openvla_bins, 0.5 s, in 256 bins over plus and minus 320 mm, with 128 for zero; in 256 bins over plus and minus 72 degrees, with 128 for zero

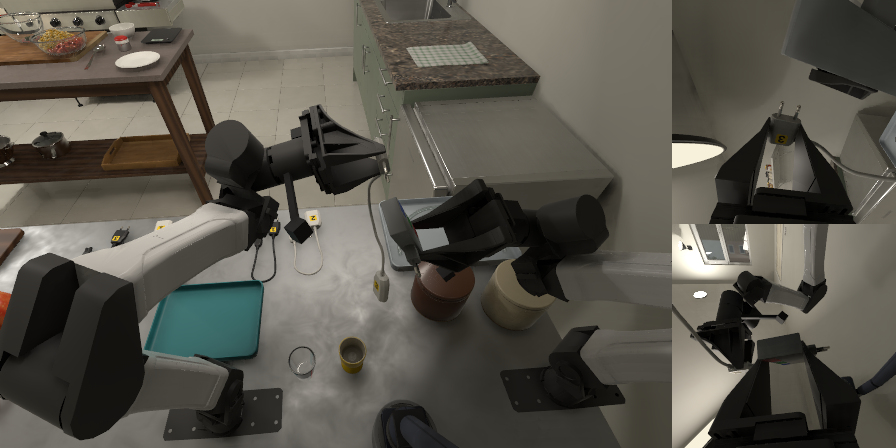R 110 25 459, -93 -2 -37, 17 87 -46, 44. L 56 -84 432, 96 -25 -14, 25 48 84, 34. Camera 640, -3 -67 -74

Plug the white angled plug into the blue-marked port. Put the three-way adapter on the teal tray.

128 128 128 128 128 128 114 129 132 121 138 134 129 83
